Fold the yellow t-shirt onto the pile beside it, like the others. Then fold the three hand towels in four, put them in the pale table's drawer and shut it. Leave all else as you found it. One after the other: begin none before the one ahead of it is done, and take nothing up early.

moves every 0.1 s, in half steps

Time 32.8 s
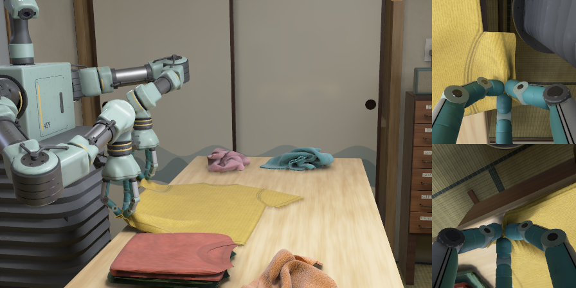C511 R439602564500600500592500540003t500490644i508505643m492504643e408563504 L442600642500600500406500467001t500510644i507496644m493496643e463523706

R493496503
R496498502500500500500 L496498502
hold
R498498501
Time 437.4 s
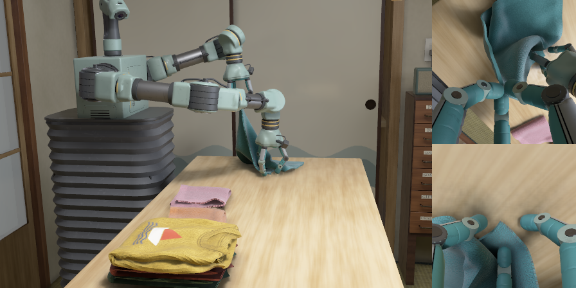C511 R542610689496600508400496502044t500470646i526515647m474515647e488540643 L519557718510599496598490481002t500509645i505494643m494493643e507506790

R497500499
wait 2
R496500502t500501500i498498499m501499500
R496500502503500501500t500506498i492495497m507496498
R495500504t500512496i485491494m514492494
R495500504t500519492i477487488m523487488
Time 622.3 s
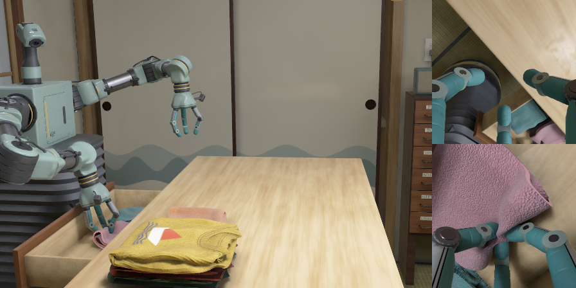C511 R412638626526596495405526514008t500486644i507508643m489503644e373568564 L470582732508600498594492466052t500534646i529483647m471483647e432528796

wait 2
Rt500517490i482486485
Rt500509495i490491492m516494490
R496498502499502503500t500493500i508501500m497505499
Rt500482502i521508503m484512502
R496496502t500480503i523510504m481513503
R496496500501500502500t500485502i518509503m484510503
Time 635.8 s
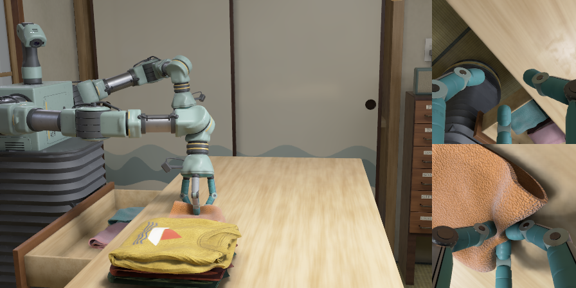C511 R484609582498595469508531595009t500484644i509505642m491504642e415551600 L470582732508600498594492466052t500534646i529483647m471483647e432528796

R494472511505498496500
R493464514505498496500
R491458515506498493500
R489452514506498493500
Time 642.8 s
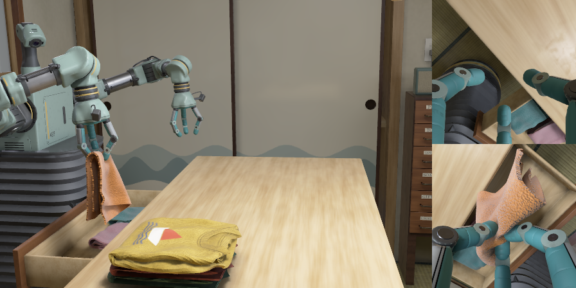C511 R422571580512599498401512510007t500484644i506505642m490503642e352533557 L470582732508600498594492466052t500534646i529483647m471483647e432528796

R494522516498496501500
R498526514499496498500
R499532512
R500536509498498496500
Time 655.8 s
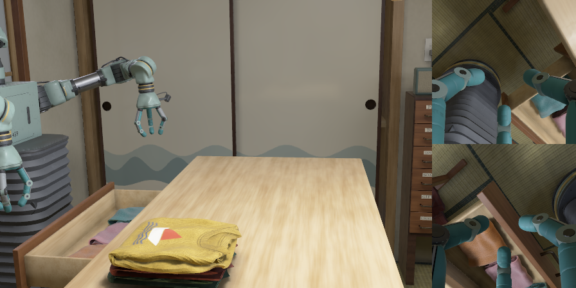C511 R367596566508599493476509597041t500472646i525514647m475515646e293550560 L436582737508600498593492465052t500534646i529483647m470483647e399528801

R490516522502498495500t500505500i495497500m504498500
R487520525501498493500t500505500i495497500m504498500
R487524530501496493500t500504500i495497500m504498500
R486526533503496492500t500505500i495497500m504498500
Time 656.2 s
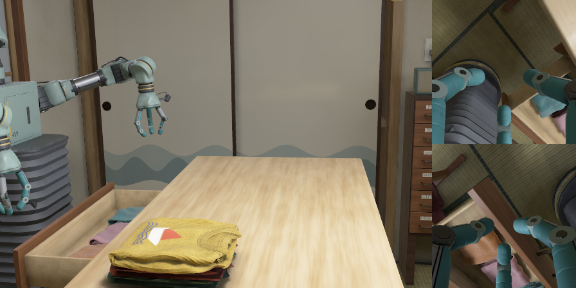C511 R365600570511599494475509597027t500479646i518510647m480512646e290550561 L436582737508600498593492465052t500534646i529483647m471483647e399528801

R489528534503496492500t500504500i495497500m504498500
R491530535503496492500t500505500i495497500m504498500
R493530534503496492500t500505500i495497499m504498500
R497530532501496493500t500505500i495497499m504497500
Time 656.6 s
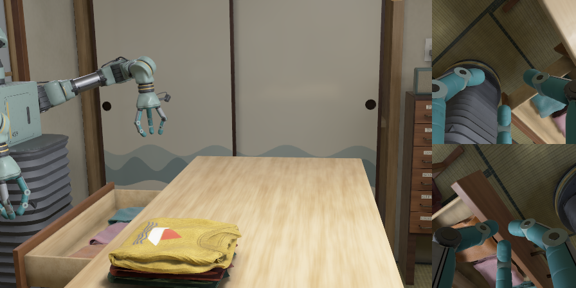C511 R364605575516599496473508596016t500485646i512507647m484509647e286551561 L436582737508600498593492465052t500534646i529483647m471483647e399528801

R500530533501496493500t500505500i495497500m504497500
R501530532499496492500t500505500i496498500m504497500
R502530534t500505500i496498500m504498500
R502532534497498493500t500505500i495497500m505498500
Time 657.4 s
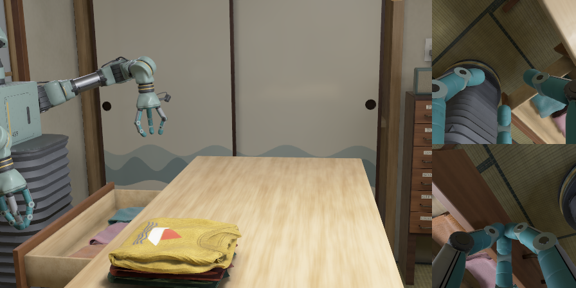C511 R365617586524597496471511595000t500493648i506504648m492505648e287552561 L436582737508600498593492465052t500534646i529483647m470483647e399528801

R503532531498496495500t500506497m505497496
R503532531497498493500
R502532530499498494500m505497497
R502534530499498492500
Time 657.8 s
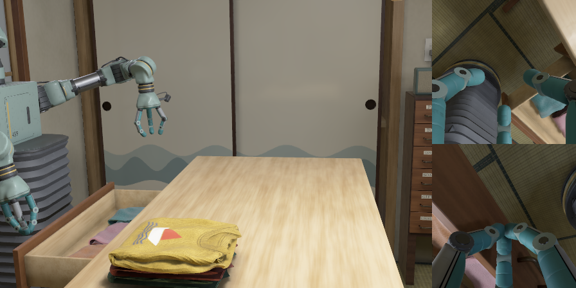C511 R366623591527596495470514594000t500494647i506504648m493504647e289553561 L436582737508600498593492465052t500534646i529483647m470483647e399528801

R503534527499498492500
R503536527499498492500
R504536524499500492500m506497497
R506538524499500494500i494496496
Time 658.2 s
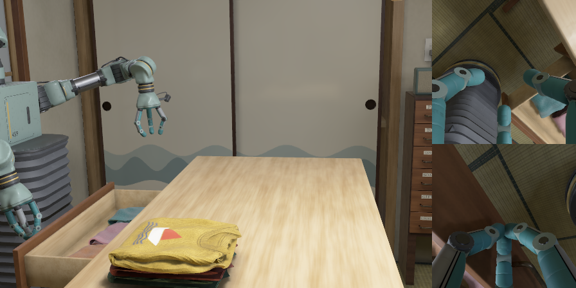C511 R367629595531595494470516594000t500494647i506504648m493505647e292555560 L436582737508600498593492465052t500534646i529483647m470483647e399528801

R507536521499500494500
R507532521499500494500t500505497
R506528517498500495500
R505524515498500495500
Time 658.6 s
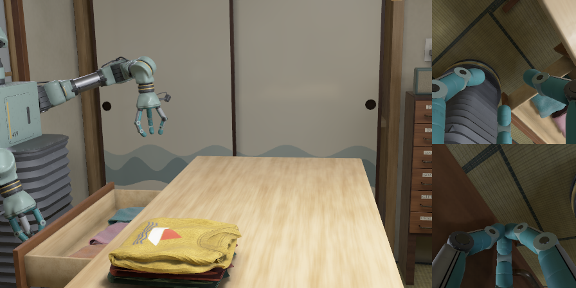C511 R368635598534594494470517594000t500494647i506504648m493505647e296557560 L436582737508600498593492465052t500534646i529483647m471483647e399528801

R504520514
R502516510500500496500t500504498i494496497
R501510508i494497497
hold
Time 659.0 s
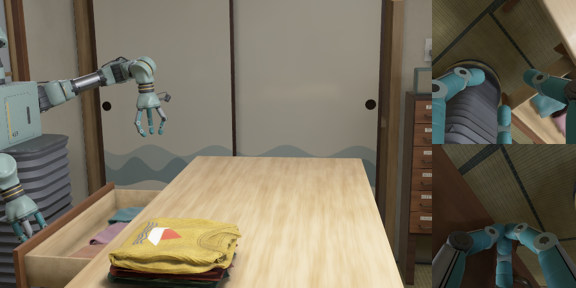C511 R369638600536593493471518594000t500494647i506505648m493505647e298558560 L436582737508600498593492465052t500534646i529483647m471483647e399528801

R500500504
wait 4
R500498500
R503498501
R504498500
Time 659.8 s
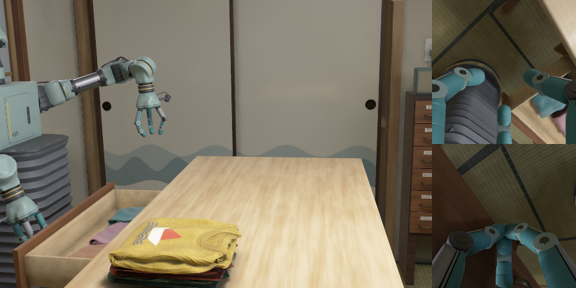C511 R370639600537593493471518594000t500494647i506505648m493505647e299559560 L436582737508600498593492465052t500534646i529483647m470483647e399528801

R506496499t500503497i495497496
R506496499
R508496499500502500500t500503498i495497497
R509498500m505497497
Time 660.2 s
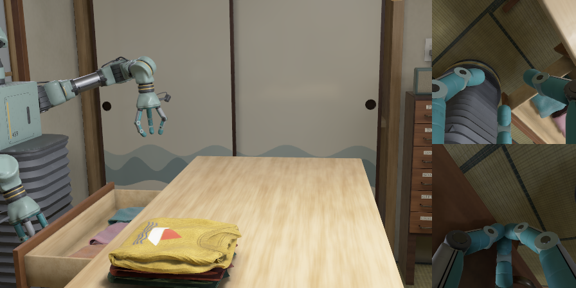C511 R371639600537593493471518594000t500493646i506504647m493504647e300559560 L436582737508600498593492465052t500534646i529483647m470483647e399528801

R511498500
R513498499t500504498
R514498498
R516498497499502498500
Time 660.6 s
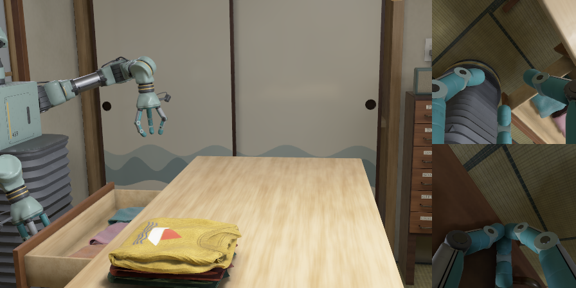C511 R373639599537593493471518594000t500493646i506504647m493504647e301559560 L436582737508600498593492465052t500534646i529483647m470483647e399528801

R519496498
R521496497
R523496496499500498500e525498502
R525498497
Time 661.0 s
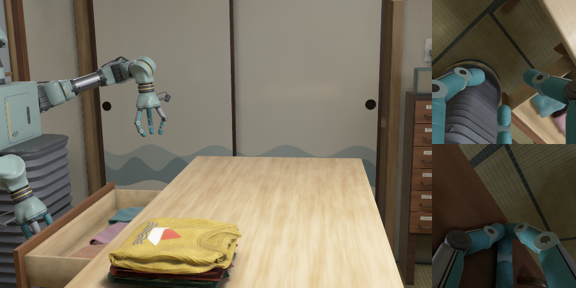C511 R376639598537593493472519594000t500493646i506504647m494505646e304560560 L436582737508600498593491465052t500534646i529483647m470483647e399528801

R531498495498500496500
R533498496500500496500m503496498
R535496495500500496500
R537496494498500496500i495498497
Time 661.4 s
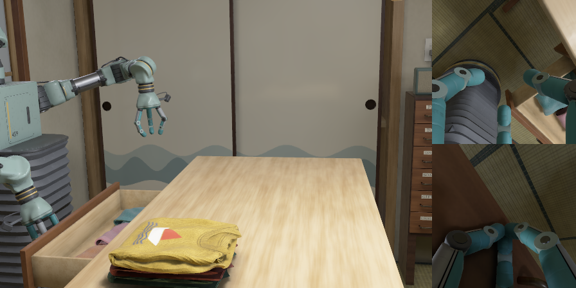C511 R381639597539592493472519594000t500493646i506504647m494505647e307560560 L436582737508600498593492465052t500534646i529483647m471483647e399528801

R539496493498500496500
R541496493498500495500
R541496494
R541496494
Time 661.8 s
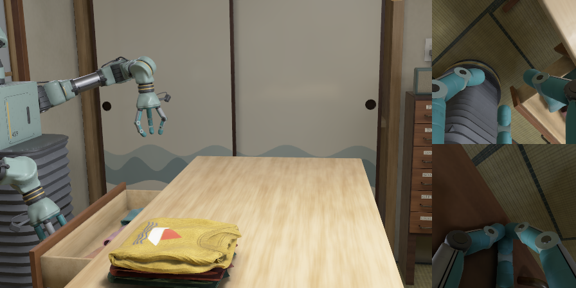C511 R388639596541591492472521594000t500493646i507505647m495505646e311561561 L436582737508600498593492465052t500534646i529483647m471483647e399528801

R541496494498500496500i495497497
R541496494m502496497
R541496494498498495500
R541496494m501496498
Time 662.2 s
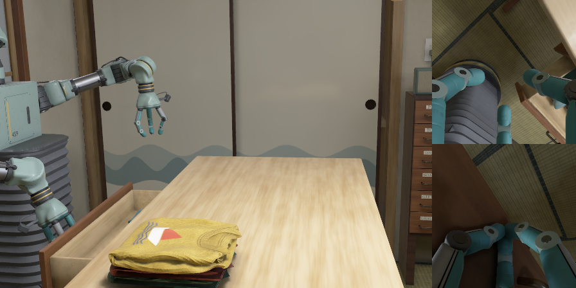C511 R394639595542590491472522594000t500493646i507504647m495505646e315562561 L436582737508600498593492465052t500534646i529483647m470483647e399528801

R541496494i496498497
R540496495500500496500
R540494495500500496500
R538494496499500494500
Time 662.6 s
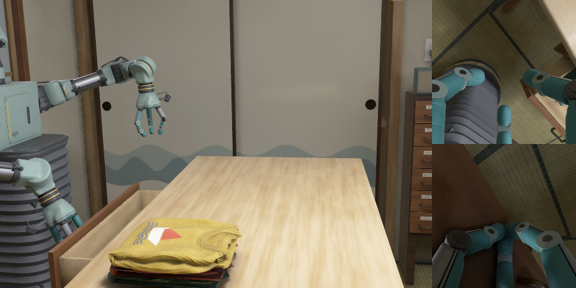C511 R400639594544589492472522593000t500493646i507505647m495505646e318562562 L436582737508600498593492465052t500534646i529483647m471483647e399528801

R540494495e529500507
R537496494498500495500e529498507
R537496494498500495500
R538496496499500494500t500512494i485491491m511490492
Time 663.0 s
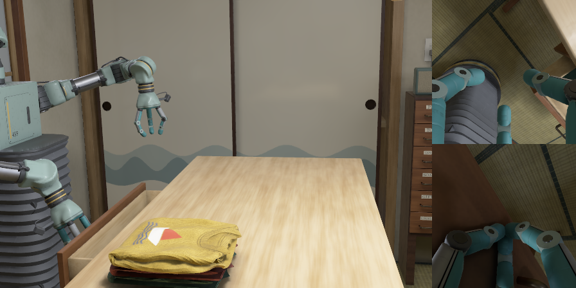C511 R406639593546588491472524593000t500494646i507505646m495505646e322562563 L436582737508600498593492465052t500534646i529483647m470483647e399528801

R538496496499502494500t500520488i475485481m521485482
R537496494499502494500t500523485i471483475m525483477
R539496493i471483476
R537494494499500494500m525483478
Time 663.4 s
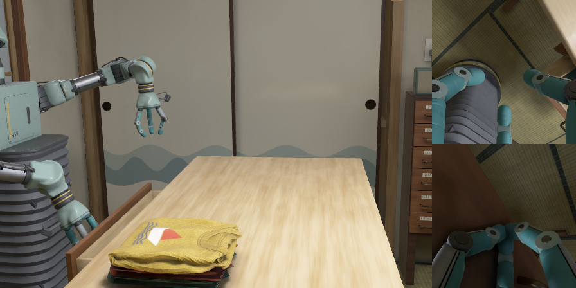C511 R411639592549587490474525593000t500496645i506504646m496505645e325563564 L436582737508600498593492465052t500534646i529483647m470483647e399528801

R539494493t500522486i471483476
R537494494498500495500
R539494493498500495500i470482476
R537496494
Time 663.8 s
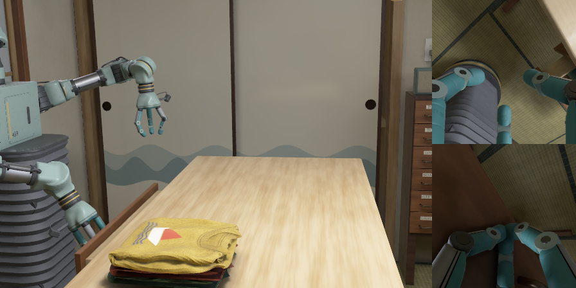C511 R418639590551586490474526593000t500496645i506504647m496505645e329564565 L436582737508600498593492465052t500534646i529483647m470483647e399528801

R535494495499500494500t500522485i470482475m526482478
R533494496
R530494498499500494500
R527494497
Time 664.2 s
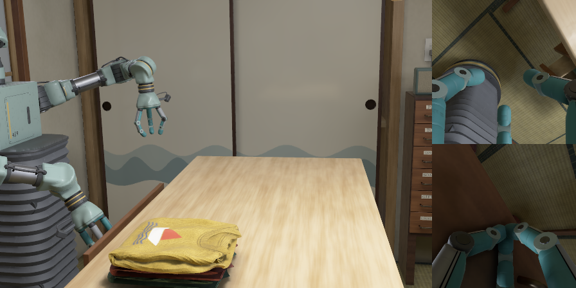C511 R423639589553584490475527593000t500496646i506504647m495505646e332565566 L436582737508600498593492465052t500534646i529483647m470483647e399528801

R525494497
R523494498498500496500
R521494497
R517494499498500496500
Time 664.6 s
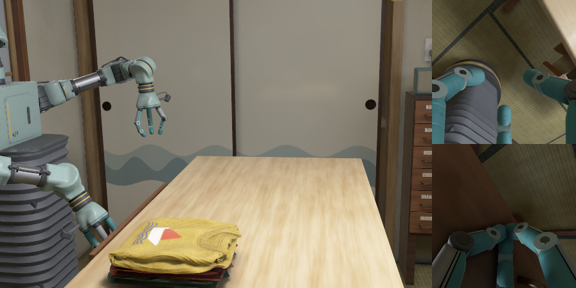C511 R426639589553584489475528593000t500496646i506504647m495505646e334566567 L436582737508600498593492465052t500534646i529483647m470483647e399528801

R515494500
R511494500
R509496500
Rt500520487i473484478m523484480
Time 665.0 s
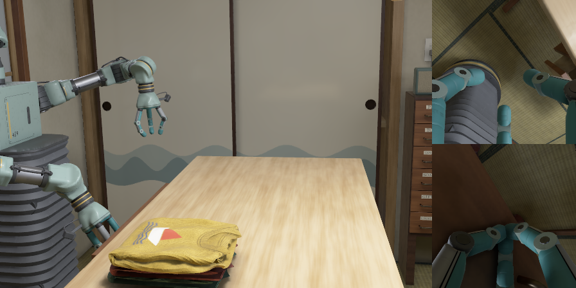C511 R428639589554583489476528593000t500496646i506504647m495505646e335566568 L436582737508600498593492465052t500534646i529483647m470483647e399528801

Rt500513492i480488486m516489488
Rt500507496i488493493m508494494
Rt500501499i495497497m502498498
Rt500506497i490494494m507494495
Rt500515492i479487485m518488487
R504494500t500522485i470482474m527483477
R508494499t500522485i470482474m527483477
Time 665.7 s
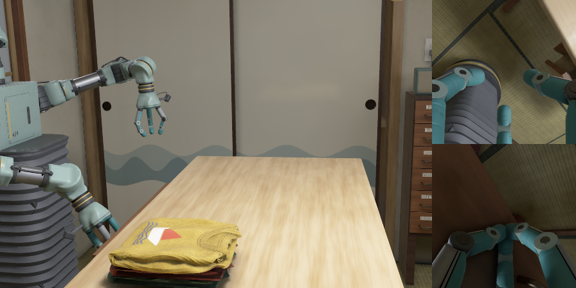C511 R428639588554583489476528593000t500496646i506505647m495505646e335566568 L436582737508600498593492465052t500534646i529483647m471483647e399528801

R511496500t500522485
R512494501i470481474m526482477
R512494501
R512494501
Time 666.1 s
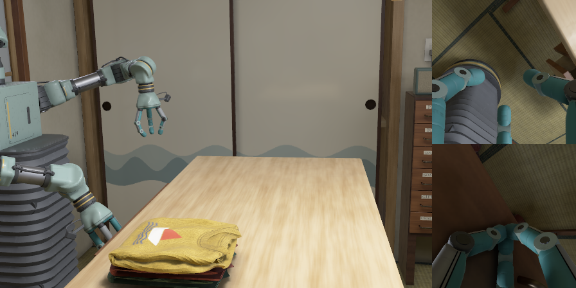C511 R429639588554583489476528593000t500496645i505505647m495505646e336566568 L436582737508600498593492465052t500534646i529483647m470483647e399528801

R512496501
R512496501
R512496501e513494505
R512494501
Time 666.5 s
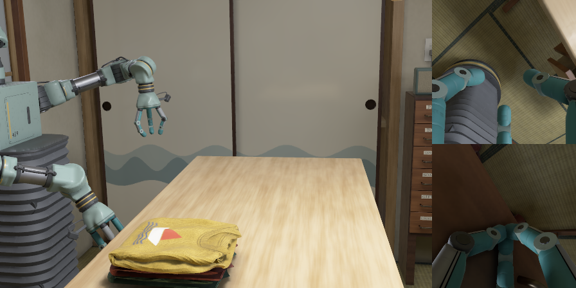C511 R431639588554583489476528593000t500496645i505505647m495505646e337567569 L436582737508600498593492465052t500534646i529483647m471483647e399528801

R512494501
R512494501
R511496500
R509496500
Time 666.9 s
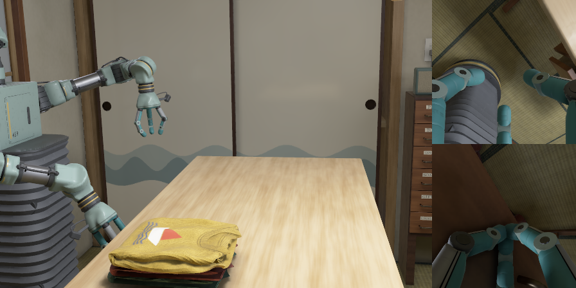C511 R432639588554583489476528593000t500496645i505505647m495505646e339566569 L436582737508600498593492465052t500534646i529483647m470483647e399528801

R511496500
R509496500
R509496500
R507496501
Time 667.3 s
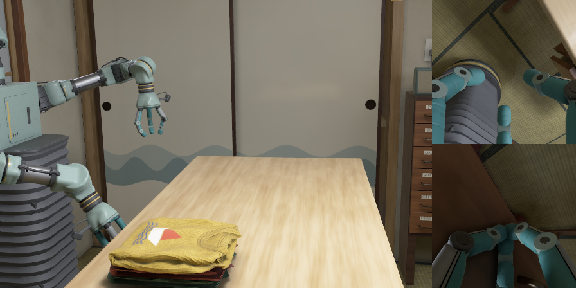C511 R434639587554583489476528593000t500496645i505505647m495505646e340566570 L436582737508600498593491465052t500534646i529483647m471483647e399528801

R507496501
R507496501
R507496501
R507496501
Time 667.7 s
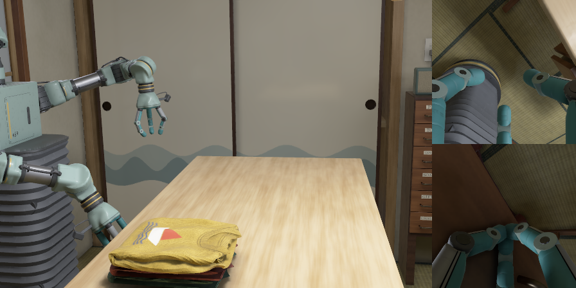C511 R435639587554583489476528593000t500496645i505505647m495505646e340566570 L436582737508600498593491465052t500534646i529483647m470483647e399528801

R507496501
R507496501
R507496501
hold
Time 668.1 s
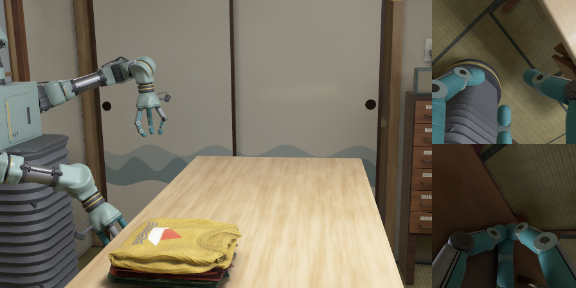C511 R436639587554583489476528593000t500496645i505505647m495505646e341566570 L436582737508600498593492465052t500534646i529483647m470483647e399528801

R507496501
hold
R507494501
R507494501
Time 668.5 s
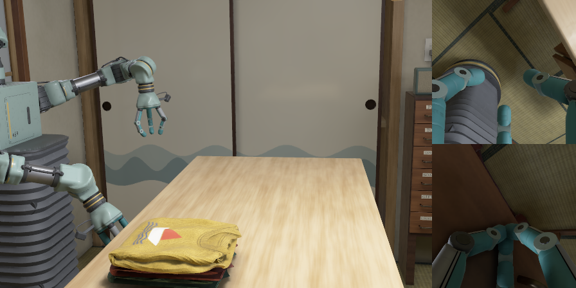C511 R436639587554583489476528593000t500496645i505505647m495505646e342566571 L436582737508600498593492465052t500534646i529483647m471483647e399528801

hold
R507496501
R507496501
R507496501
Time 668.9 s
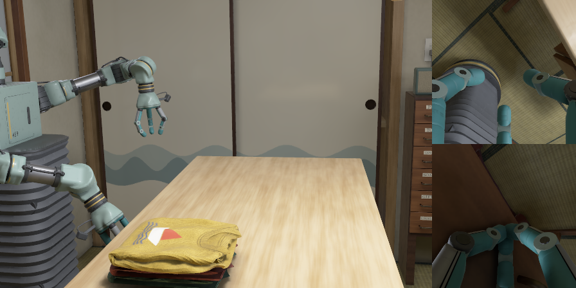C511 R437639587554583489476528593000t500496645i505505647m495505646e342566571 L436582737508600498593492465052t500534646i529483647m470483647e399528801

R507494501
R507494501
R507494501
R507494501
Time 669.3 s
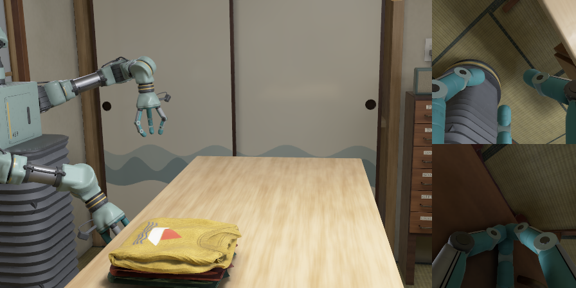C511 R438639587554583489476528593000t500496645i505505647m495505646e343566571 L436582737508600498593492465052t500534646i529483647m470483647e399528801

R507494501
hold
R507494501
R507494501
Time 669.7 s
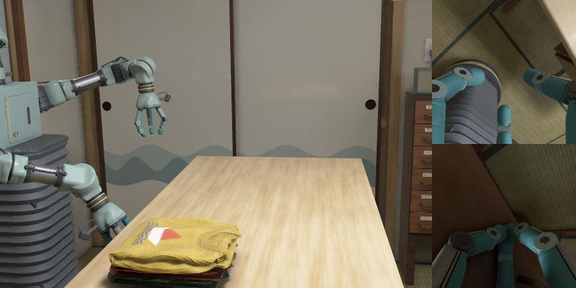C511 R439639586554583489476528593000t500496645i505505647m495505646e343566572 L436582737508600498593492465052t500534646i529483647m471483647e399528801

R507494501
R509494500
hold
R511494500
R512494501
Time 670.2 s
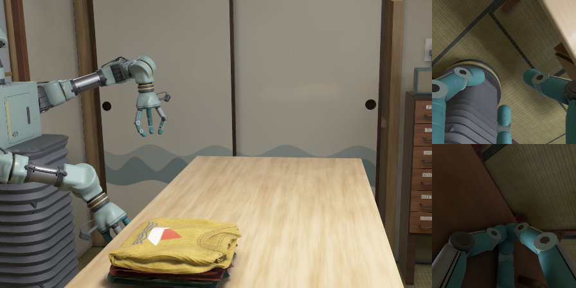C511 R439639586554584489476528593000t500497645i506505647m495506646e344566572 L436582737508600498593491465052t500534646i529483647m470483647e399528801

R513494501
R499498503500500500500
R499496503499500498500
hold
hold
